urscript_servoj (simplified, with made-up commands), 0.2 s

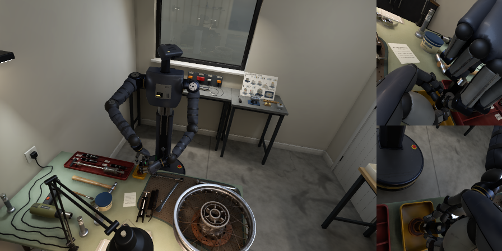R joints 76 19 -101 64 108 -70 -93, 544 -85 119, 17 -19 -97, -65 72 -25, 37, tips 15 21 124, 24 72 125, 6 73 125, -10 41 62, -22 40 56. L joints 26 8 -41 56 108 -33 -19, 546 -80 68, -21 -91 -37, -97 23 0, 18, tips 15 -30 124, 23 -63 125, 5 -63 125, -10 -43 56, -22 -42 51. Torso joints 781. Base. Camera 1627 181 1157, -84 3 -54, -4 99 11
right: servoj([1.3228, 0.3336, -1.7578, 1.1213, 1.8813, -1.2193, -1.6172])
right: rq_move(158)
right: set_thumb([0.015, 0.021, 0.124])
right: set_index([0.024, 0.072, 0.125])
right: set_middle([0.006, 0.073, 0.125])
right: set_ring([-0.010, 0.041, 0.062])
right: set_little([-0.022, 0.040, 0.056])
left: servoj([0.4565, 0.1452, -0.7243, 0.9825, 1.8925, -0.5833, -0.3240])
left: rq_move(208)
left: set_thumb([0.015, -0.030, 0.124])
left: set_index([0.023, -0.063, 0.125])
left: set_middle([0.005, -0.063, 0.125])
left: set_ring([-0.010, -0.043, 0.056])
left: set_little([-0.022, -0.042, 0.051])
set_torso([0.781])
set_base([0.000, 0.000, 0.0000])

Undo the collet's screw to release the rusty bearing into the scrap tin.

right: servoj([1.3341, 0.3410, -1.7522, 1.1370, 1.8820, -1.2290, -1.6064])
right: rq_move(156)
right: set_index([0.024, 0.073, 0.125])
right: set_ring([-0.010, 0.040, 0.066])
right: set_little([-0.022, 0.040, 0.057])
left: servoj([0.4570, 0.1459, -0.7255, 0.9822, 1.8911, -0.5829, -0.3221])
left: rq_move(248)
left: set_thumb([0.020, -0.067, 0.106])
left: set_index([0.021, -0.044, 0.117])
left: set_middle([0.005, -0.047, 0.118])
set_base([0.000, 0.000, 0.0002])
